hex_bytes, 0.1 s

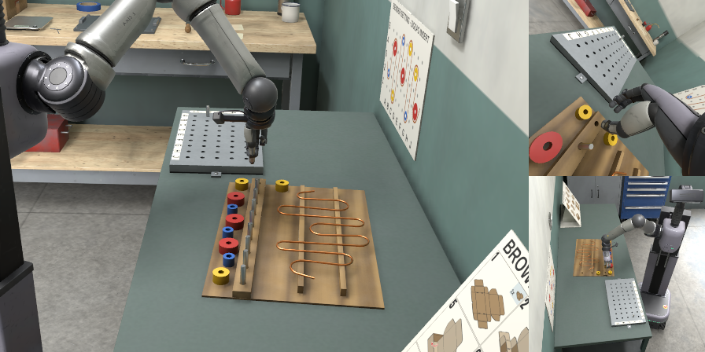R -3 599 1364, 0 100 1, 0 -1 100, 24, tips 13 21 104, 20 57 105, 5 58 106, -8 34 55. Base. Camera 689, 2 43 90, 100 -4 0

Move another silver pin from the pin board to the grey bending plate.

7D9787824800800800B38800800800800800800800800800800800800800800800
